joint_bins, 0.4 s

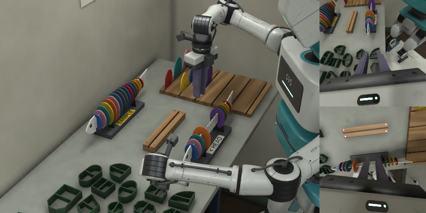R joints 101 57 -82 120 -76 102 -66, 376 -232 1050, 0 1 -100, -76 -65 -1, 20. L joints 87 38 -86 57 132 -95 -93, 522 170 1013, -29 -64 -71, -91 42 0, 30. Torso joints 379. Base. Camera 707 1312 2007, -10 -83 -54, -99 12 0

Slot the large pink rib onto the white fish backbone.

126 194 126 124 116 137 118 41 128 128 128 128 128 128 128 60 128 128 128 128
